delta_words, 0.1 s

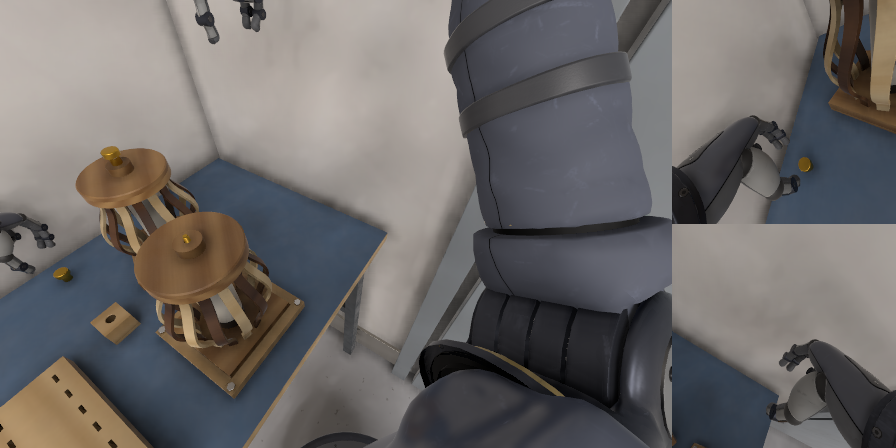R -149 116 497, 0 100 0, 54 0 84, 58, tips 15 10 125, 24 83 126, 6 84 126, -10 40 66, -22 39 59. L -603 477 356, 0 100 0, 17 0 -99, 48, tips 15 -15 124, 23 -78 125, 6 -78 125, -10 -40 66, -22 -39 60. Base. Camera 569, 0 73 68, 100 0 0

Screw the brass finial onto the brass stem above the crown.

R right 0 open 1t500499500i500500500m500501500l500500500 L down 14 tipaway 0 open 1t500500500i501500500m500501500r500500500l500500500 B500500500
